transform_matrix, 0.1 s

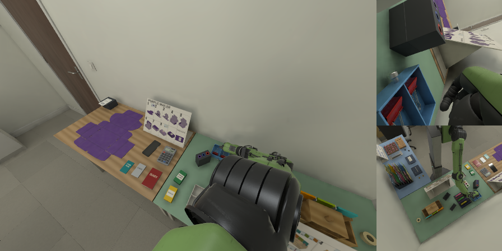R 239 -641 71, 32 -49 -81, 93 35 16, 13, tips 18 27 107, 18 67 108, 6 43 74, -10 41 65. Base. Head -49 46. Camera 103 -60 865, 46 -52 -72, -75 -66 0
matrix: -0.205 0.925 0.319 0.239 0.802 0.346 -0.487 -0.641 -0.561 0.156 -0.813 0.071; gripper: 0.013; thumb: 0.018 0.027 0.107; index: 0.018 0.067 0.108; middle: 0.006 0.043 0.074; ring: -0.010 0.041 0.065
base: 0.000 0.000 0.000
head: -0.851 0.800

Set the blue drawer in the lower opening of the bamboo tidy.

matrix: -0.204 0.925 0.320 0.239 0.802 0.346 -0.488 -0.642 -0.562 0.157 -0.812 0.071; thumb: 0.018 0.026 0.107
